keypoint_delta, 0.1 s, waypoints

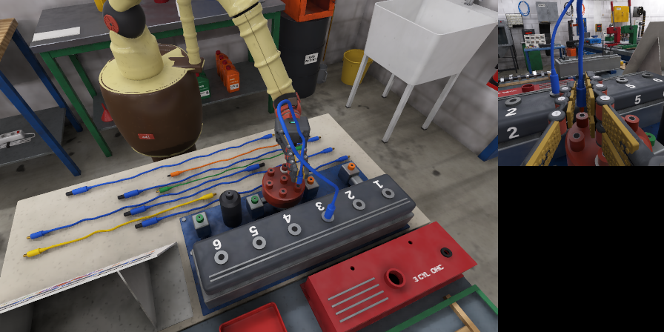R 113 492 404, 2 0 -100, -100 1 -2, 12. Base. Camera 659, -2 76 65, 100 2 0

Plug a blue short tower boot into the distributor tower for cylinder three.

R500506501487500499512500500 B501500500
